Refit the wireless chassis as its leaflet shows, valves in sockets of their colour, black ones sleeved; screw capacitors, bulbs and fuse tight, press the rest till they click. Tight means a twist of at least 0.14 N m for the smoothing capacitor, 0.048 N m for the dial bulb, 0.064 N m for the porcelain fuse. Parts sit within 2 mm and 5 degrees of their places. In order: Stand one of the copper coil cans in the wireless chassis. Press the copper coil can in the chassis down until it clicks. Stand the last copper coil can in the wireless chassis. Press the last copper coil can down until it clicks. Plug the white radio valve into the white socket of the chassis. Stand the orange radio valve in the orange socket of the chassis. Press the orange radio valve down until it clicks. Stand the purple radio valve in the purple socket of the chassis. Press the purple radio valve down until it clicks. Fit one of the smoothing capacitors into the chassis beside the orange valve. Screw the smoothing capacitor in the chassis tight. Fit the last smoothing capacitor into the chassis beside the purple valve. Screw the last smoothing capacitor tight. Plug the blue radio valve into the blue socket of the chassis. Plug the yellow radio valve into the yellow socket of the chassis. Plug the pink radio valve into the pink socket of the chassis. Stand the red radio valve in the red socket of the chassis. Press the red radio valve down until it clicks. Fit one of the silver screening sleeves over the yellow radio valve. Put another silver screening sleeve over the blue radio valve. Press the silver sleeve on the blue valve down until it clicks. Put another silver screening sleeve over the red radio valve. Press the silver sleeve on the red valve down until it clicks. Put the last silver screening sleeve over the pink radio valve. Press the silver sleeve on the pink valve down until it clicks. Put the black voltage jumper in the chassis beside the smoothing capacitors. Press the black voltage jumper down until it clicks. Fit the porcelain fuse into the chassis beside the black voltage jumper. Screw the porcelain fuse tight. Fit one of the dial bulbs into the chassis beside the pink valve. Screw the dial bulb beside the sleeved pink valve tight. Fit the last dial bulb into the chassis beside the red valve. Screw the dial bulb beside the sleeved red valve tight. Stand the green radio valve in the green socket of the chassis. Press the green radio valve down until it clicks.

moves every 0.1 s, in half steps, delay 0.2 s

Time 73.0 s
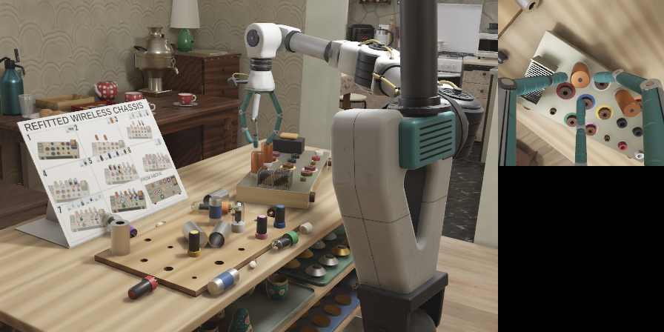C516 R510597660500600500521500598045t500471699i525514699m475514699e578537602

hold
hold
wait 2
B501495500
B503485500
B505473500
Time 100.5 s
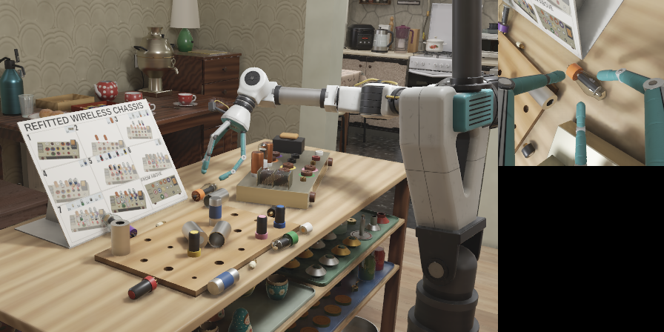C516 R478618649459580455535559573055t500467700i529517700m470517700e594567660

R494536486
R490554481
R489556479
R492550482
R494540486
R495526490
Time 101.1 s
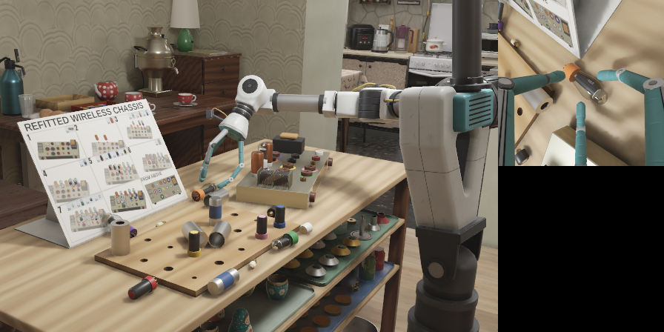C516 R476626647460580455535559573055t500467700i529517700m470517700e592572658

R498514493
hold
hold
Rt500506500i494497500m506497500
Rt500511500i490494500m510494500
Rt500505498i494496498m507496498
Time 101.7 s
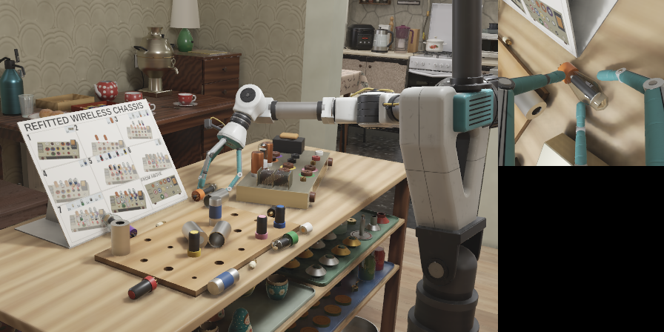C516 R475630646460580455535559573055t500467700i529517700m470517700e592573658

Rt500510497i487492496m513493496
Rt500513496i482490494m518490494
Rm518491495
Ri482492495
Rt500509498m518492495
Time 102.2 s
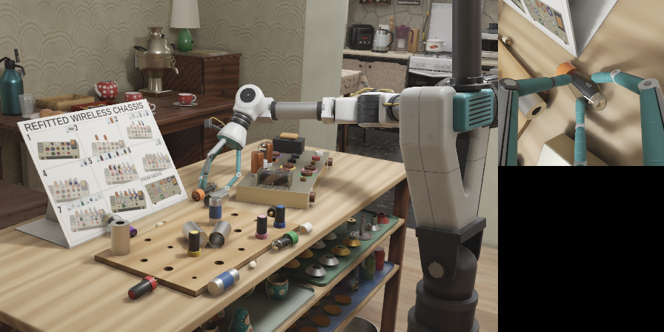C516 R475630646460580455535559573035t500478698i522511699m478511699e592573658

R501498499
R501492499
R501486499
R501482499m519493494
R501476499
R503466500i481493494m520494494
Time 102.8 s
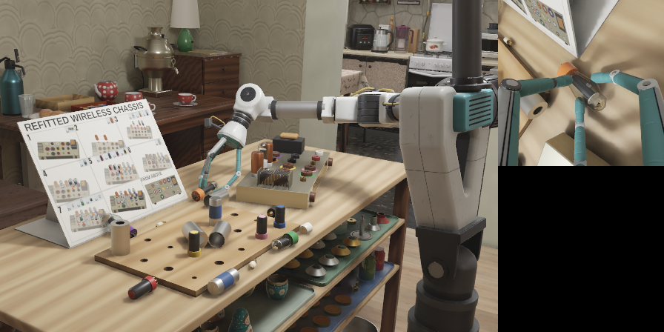C516 R475628646460580455535559573033t500480698i522511699m478510699e592572658

R506458503
R507452504i481494494
R506460505t500506498
Ri480494494m520494494
R503490500
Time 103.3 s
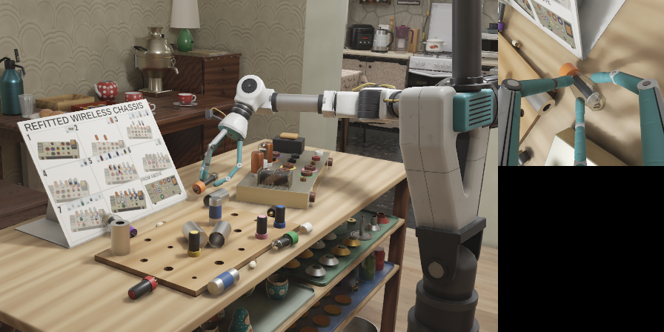C516 R476621647460580455535559573033t500481698i522511699m478511699e593569659

Ri480494494m520495494
Ri480495494
hold
R500496497i481495495m519495495
R500478497501500501500t500505499i481495495
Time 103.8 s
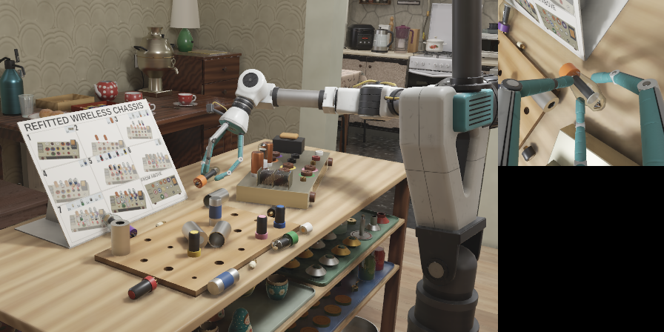C516 R476619647460580455535559573033t500481697i522511699m478511699e593568659

R501454496506498503500m520496494
R504420498517494505500i479494494m521495494
R508396500530490505500t500504499i479495494
R518388510543488506500i480495494m520495494
R531398522553484504500i480496494
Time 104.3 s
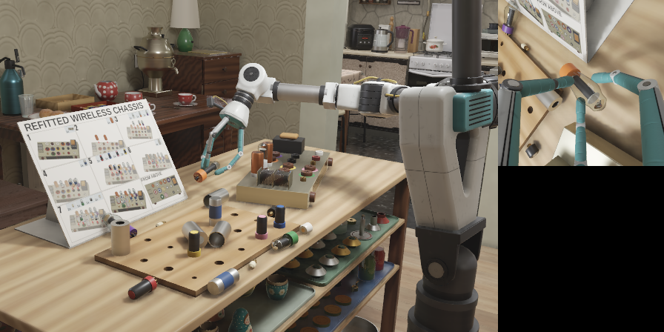C516 R477611648459581458533556576033t500482697i522512699m478512699e594562661

R548418543561480504500
R563436559567476501500t500503499m520496494
R572454572571476496500
R578464578570474493500e562430512
R578472581572474489500
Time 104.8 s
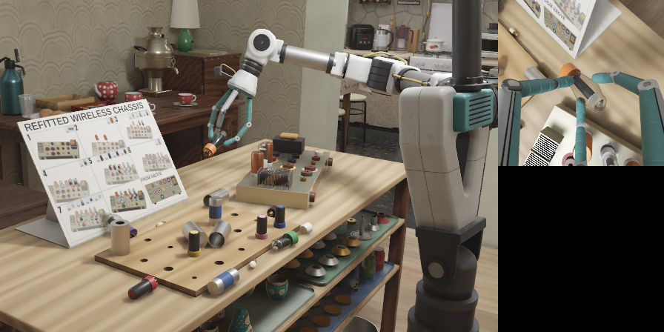C516 R485593657460591487520523595033t500481697i522512699m478512699e602546664

R580478582570474485500i479496494
R580482582570474479500t500502500m521496494
R580484582570476476500
R580486582567476474500i480496494
R580488582564478471500
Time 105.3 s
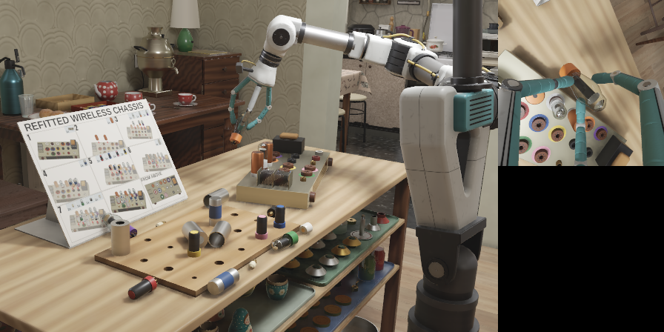C516 R501588677467591526502473596033t500481697i522513699m478512699e614535666

R577490582558482471500m521497494
R571496577548486473500
R560512565534490480500
R547534550520494486500i479496494
R530564532t500502500
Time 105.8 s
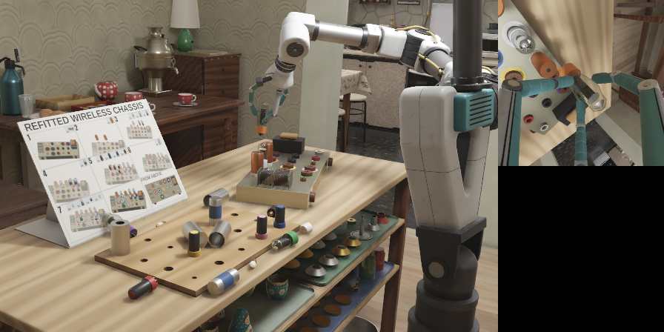C516 R517586696477579557481439577033t500481698i522513699m478512699e623531666

R517584517505500497500
R509586505
R504572501e502522504
R503546497
hold
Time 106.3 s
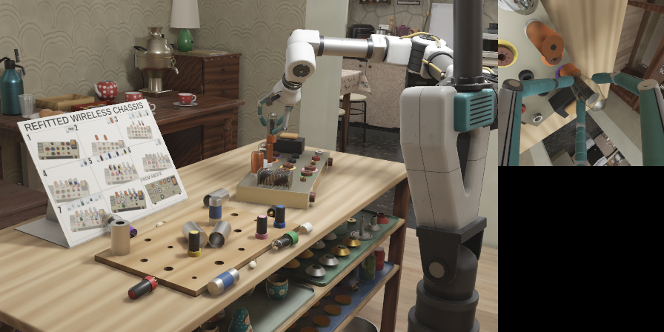C516 R522599702479576562477435572033t500481698i522513699m478512699e626537667

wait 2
R500500497
hold
R498504496
R497510497499498499500
R496516496497498497500
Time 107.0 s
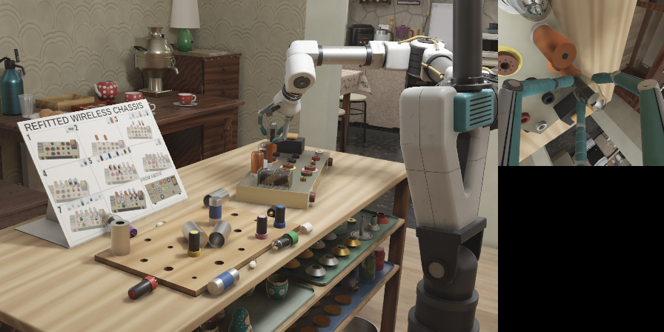C516 R523603702479576562477435572033t500481698i522513699m478512699e625537668

R497520497
R498520496499500499500
R501520496
R503516497
hold
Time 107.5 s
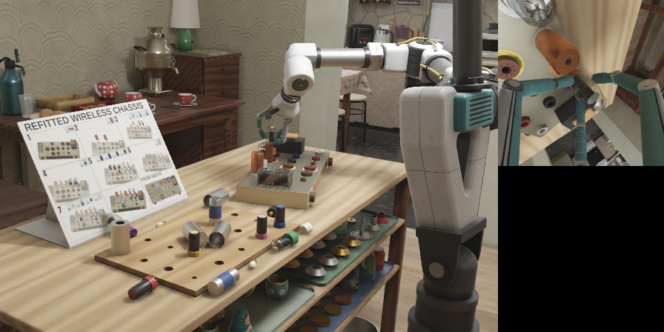C516 R522606702480577560476436573033t500481698i522512699m478513699e624538668

hold
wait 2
Rt500501499i489498497m511498497
Rt500499500i499500500m500499500
Ri501500500m499500500
Rt500498500i501501500m499501500
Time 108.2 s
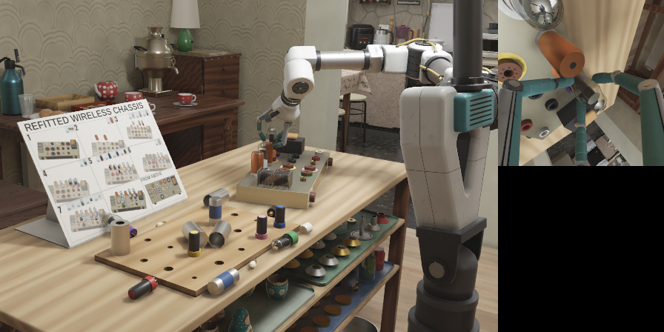C516 R522608702480577561476436573035t500481698i523513699m478513699e625539668

Rt500497500i501501500m499501500
Rt500497500i502502500m498502500
Rt500490501i506504500m494504500
Rt500490501i505503500m495503500
Rt500492501i503501500m497501500
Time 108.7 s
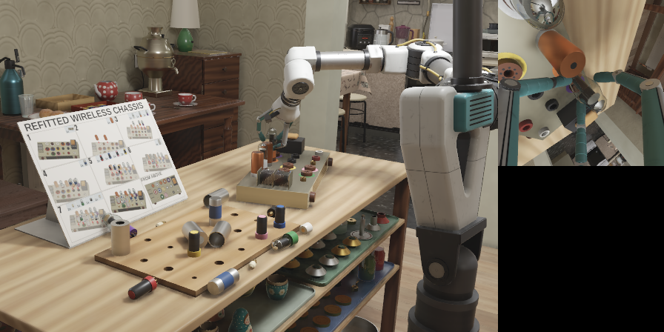C516 R522608702480577560476436573044t500476698i526515699m474515699e625539668

Rt500496501
R499498499496500499500
R497496500490500496500
R497492503480500493500
R496490507467500489500
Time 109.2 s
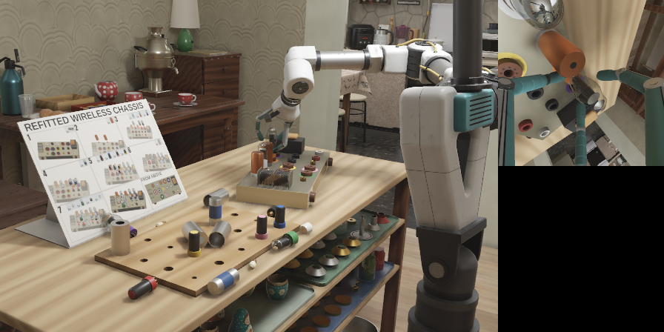C516 R522608702480578559476438574054t500467700i529517699m471517699e624539668

R495486512457502485500t500503500i497499500m503499500
R495484514447502482500t500508498i490495498m509495498
R492484515444500482500t500501500i499500500m501500500
R494486513445500483500t500509498i489494497m511494497
R495488512451500486500t500498501i502501501m498501501
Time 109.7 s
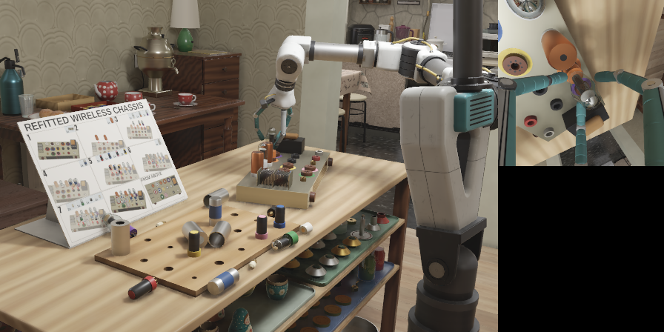C516 R522606703490594534471465589041t500472699i523513698m477514698e618539667

R495490509460500488500
R496492507465500491500i505503502m495503502
R496494504473500492500i502501501m498501501
R499496501481500494500
hold
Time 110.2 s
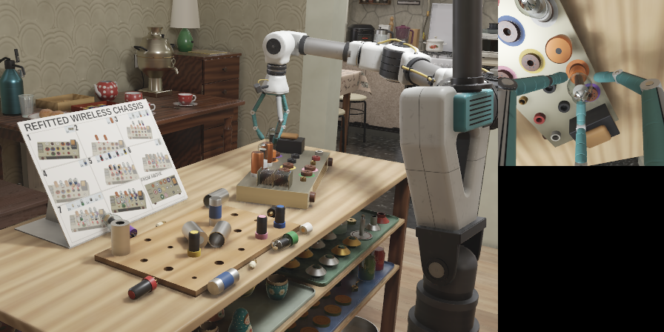C516 R522605704499600504469495595046t500471699i526515700m474515700e605541664

Rt500505500i495497500m505497500
hold
R500500497500500500500t500505500i495497500m505497500
Rt500504499i494497498m506497498
Rt500512497i485492495m515491495
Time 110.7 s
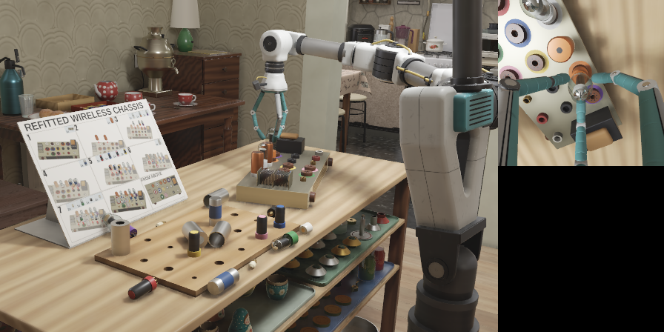C516 R521604704500600500469500595037t500475700i521512700m479512700e602541664

Rt500518494i477487491m523487491
R501504496t500527490i468481485m533481485
R501512496t500531488i462478481m539477481
R501520496i462477481m539476481
R501528499m539475480
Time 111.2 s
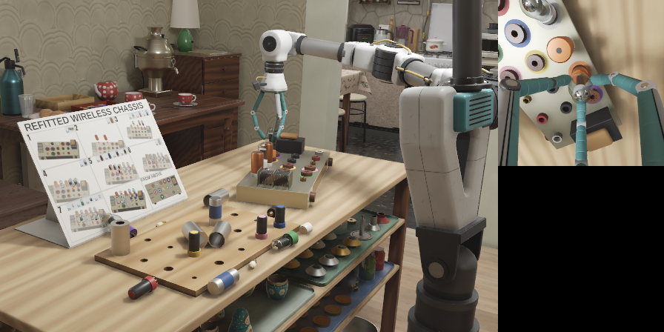C516 R521605704500600500469500595031t500478698i518511699m481512699e602541663

R501530499
R500530500m539476481
hold
R500528500
hold
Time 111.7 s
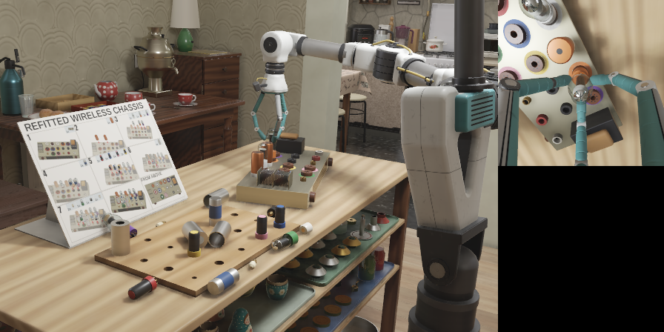C516 R521605704499600500469499595031t500478698i518511698m481512698e601542664

hold
R500518500
R500508500
R501500499
R501494499
R501492499
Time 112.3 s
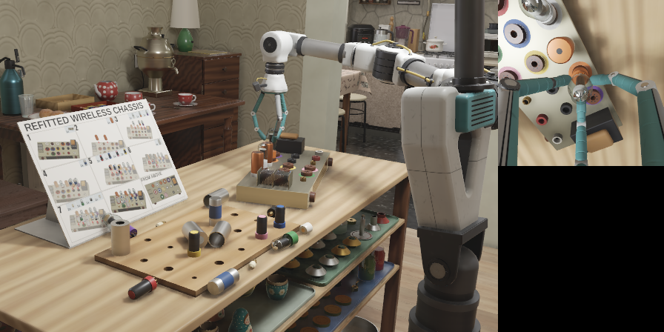C516 R521605704500600500469500595031t500478698i518511698m481512698e601542663

hold
hold
hold
R500498497t500528490i465480484m535480484
R500502497t500520494i474486490m526485490
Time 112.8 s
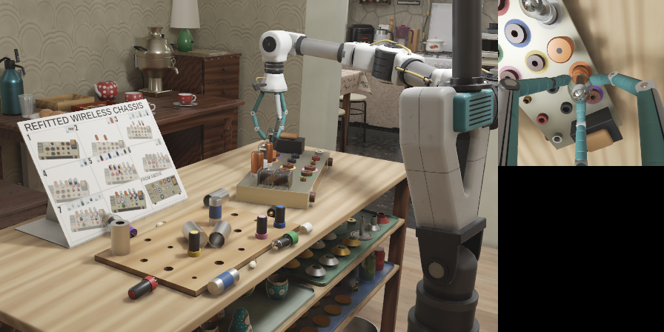C516 R521605704500600500469500595031t500478698i518510698m481511699e601541664

R501504499t500507498i491495497m509495497
Rt500499500i501500500m499500500
Rt500499500
Rt500499500i501501500m499501500
Rt500499500i501501500m499501500
Rt500498500i503502500m497502500
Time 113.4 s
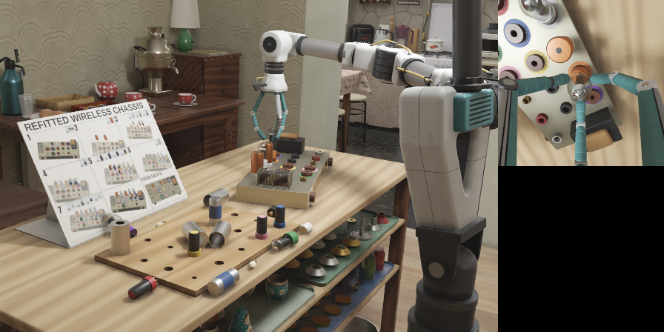C516 R521605704500600500469500595036t500474698i520511699m479512699e602541664

hold
Rt500498500
Rt500500499
R500496494t500499500i502501500m499501500
R500480494i502502501
R501458496t500498501m498501500
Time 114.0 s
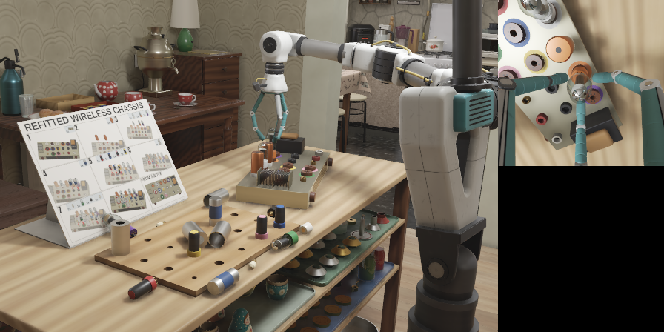C516 R522605704500600500469500595043t500472698i524513699m476514699e602541664

R501436496t500499501i502501500
R500422497t500499501
R500424497i501500500
R500436497
R501458496
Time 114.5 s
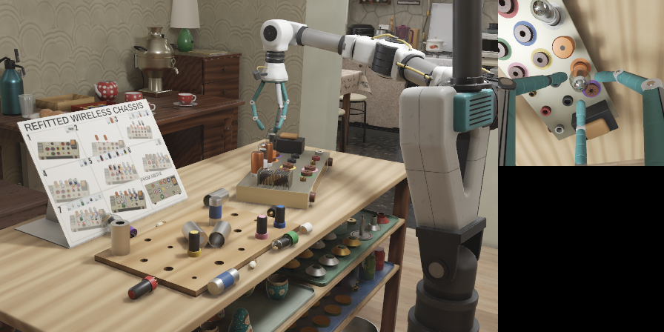C516 R521594704500600500469500595048t500470699i526515699m474515699e600536662

hold
hold
Rm500500501
hold
hold
hold
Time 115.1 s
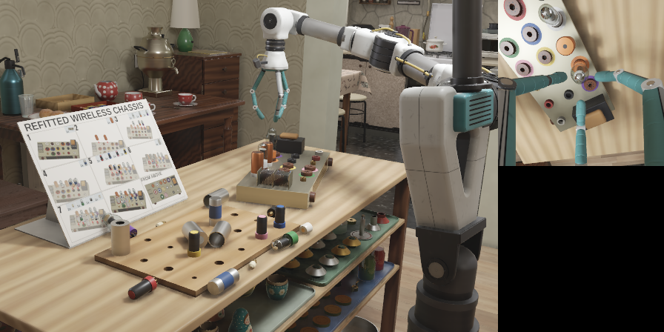C516 R521588704500600500469500595048t500470699i526515699m474515700e599533661

hold
R503500494
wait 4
B499503500
B497514500
B494530500
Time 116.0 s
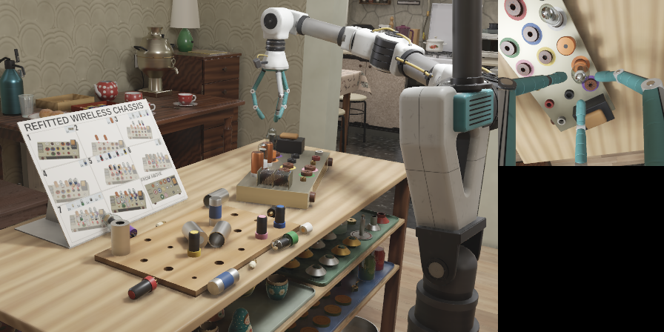C516 R522588704500600500469500595048t500470699i526515699m474515700e599533661

B491545500
B489555500
B488558500
B488554500
B490545500
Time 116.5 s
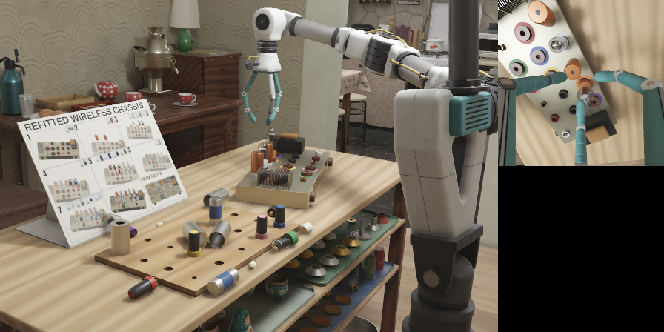C516 R511588686500600500469500595048t500470699i526515699m474515700e586533641

B493532500
B496517500
hold
hold
hold
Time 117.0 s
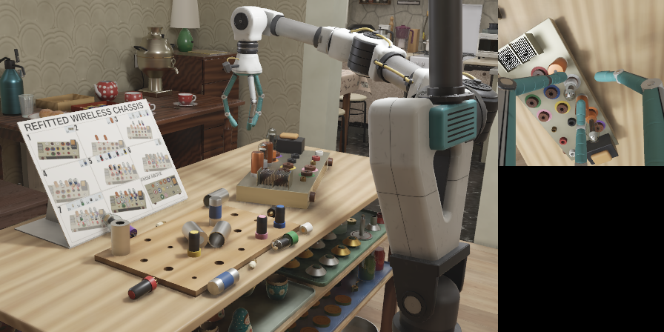C516 R501588669500600501469500595048t500470699i526515699m474515700e580534628

hold
hold
B500500500
R490492481
R484488470
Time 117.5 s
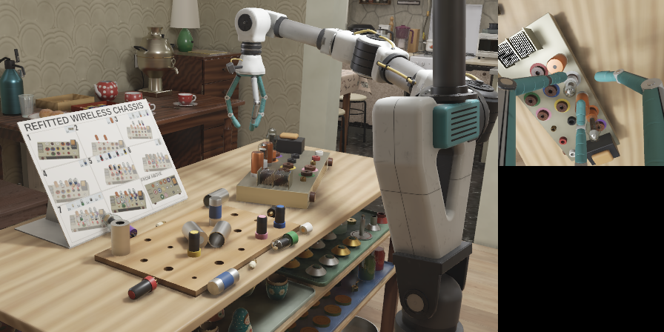C516 R503588671500600500469500595048t500470699i526515699m474515700e580533628

R467488447499500501500
R447494421497498503500t500499500i501501500m499501500
R432504399495496506500
R423512382493496507500t500498500m498501500
R416518371491494510500
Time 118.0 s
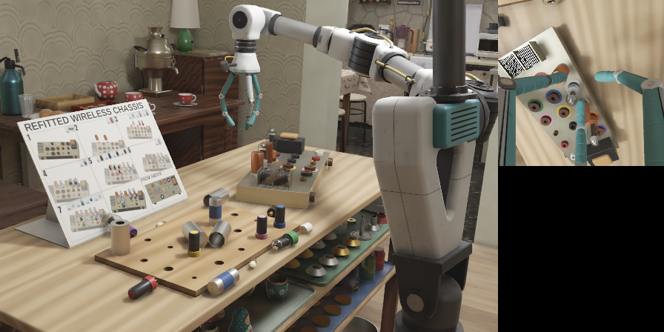C516 R497587662499600499469501595049t500469699i527515699m474515700e577533627

R412520367488492513500i501501500
R412522367487492515500t500499500
R412524368487492515500t500498500i502501500m499501500
R413526369487492515500
R413528369487492515500i502501500m498501500
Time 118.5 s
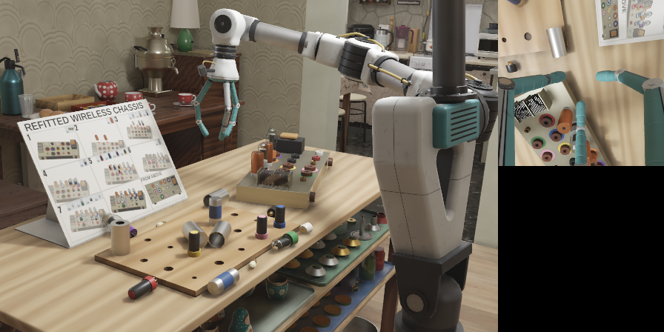C516 R479590637492599492464504593052t500467699i528516699m472516700e570537625

R413532369487492515500t500499500
R413534369487492515500t500499500m498501500
R415542370488492516500t500499500
R416546371488492516500t500498500i502501500
R417554374488492516500
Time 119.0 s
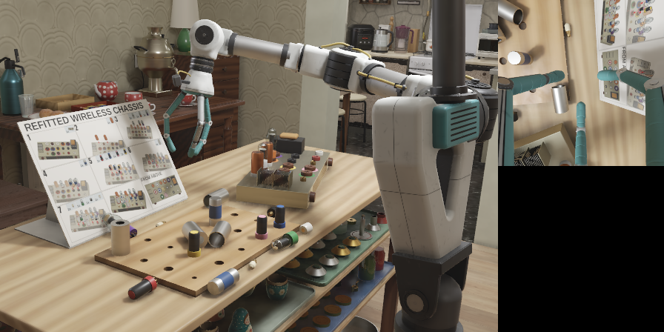C516 R460596610483597483458509591057t500465699i530517699m470518700e560544620

R418560376488492516500m499501500e447540463
R418566378489492515500
R423570382491494513500
R430566395493496510500
R441562410495498509500
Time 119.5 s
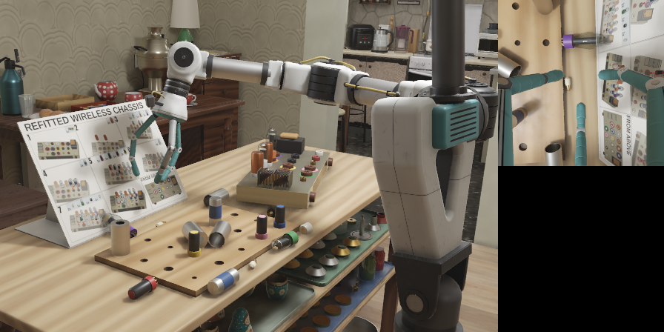C516 R443607585474593474452511587060t500464699i532518699m469518700e549552612

R457552432
R469544451
R481528470
hold
hold
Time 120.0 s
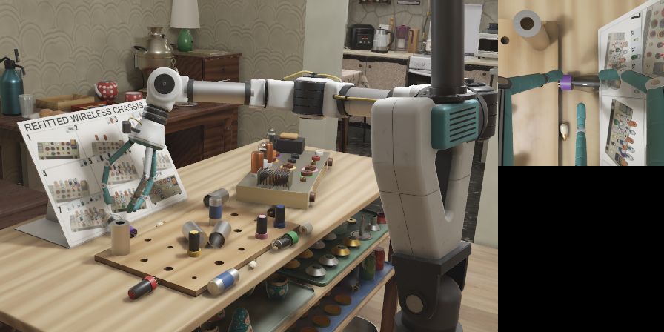C516 R432618569471591471451512586060t500464699i532518699m469519700e541558604

hold
hold
R500518500499504499500
R500536500498506496500
R499552501497508495500
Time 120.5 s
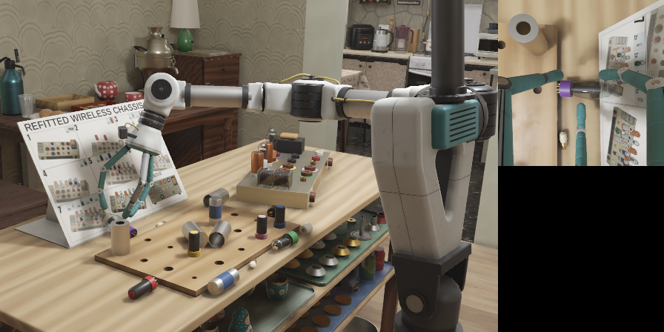C516 R431619568471591471451512586060t500464699i532518699m469519700e541559604

R497554497
R496548496
R497538495
R497524495500502500500
hold
